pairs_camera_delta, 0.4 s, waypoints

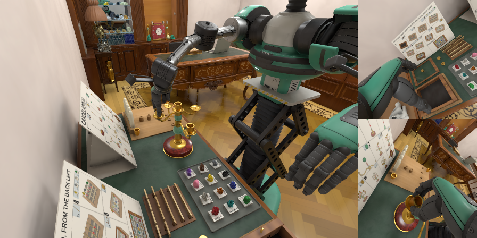R -81 -31 714, 0 84 54, -24 -52 82, 21, tips 15 30 124, 24 66 125, 6 66 125, -10 43 56, -22 42 50. L 262 94 347, 0 85 53, 91 -22 34, 96, tips 15 12 123, 21 -106 124, 4 -106 125, -13 -107 122, -28 -104 102. Base. Camera 579, 0 -85 -53

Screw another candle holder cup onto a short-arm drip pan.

R: position x=+0 y=+0 z=-1 rotation rx=+0.1 ry=-8.2 rz=-5.2 grip=+1 thumb thumb_x=+0 thumb_y=-1 thumb_z=+0 index index_x=+0 index_y=+1 index_z=+0 middle middle_x=+0 middle_y=+1 middle_z=+0 ring ring_x=+0 ring_y=+0 ring_z=+0 little little_x=+0 little_y=+0 little_z=+0 | L: position x=+0 y=+1 z=+0 | base forward=+0 left=+0 turn_left=+0.0
